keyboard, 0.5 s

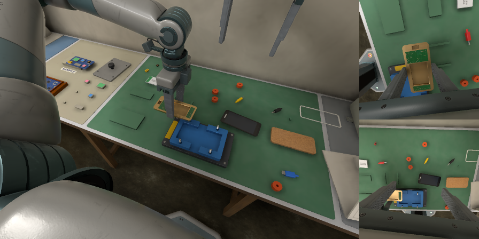R 182 233 442, 0 100 0, 88 0 -48, 128. L -15 429 390, -1 100 1, 40 0 92, 68. Base. Camera 512, 0 79 61, 100 0 0

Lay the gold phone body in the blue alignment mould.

L> d61 f12 s64 q2 x5
